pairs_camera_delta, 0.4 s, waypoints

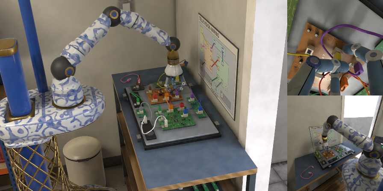R 160 -34 2085, 7 87 49, 20 47 -86, 29, tips 0 18 123, 22 12 147, -22 12 147. Base. Camera 1053, -6 -87 -49

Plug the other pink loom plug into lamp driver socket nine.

position x=+0 y=+2 z=+2 rotation rx=+0.1 ry=-0.3 rz=-0.9 grip=-18 thumb thumb_x=+0 thumb_y=-17 thumb_z=+13 index index_x=+0 index_y=-1 index_z=+0 middle middle_x=+0 middle_y=+0 middle_z=+0 | base forward=+0 left=+0 turn_left=+0.0
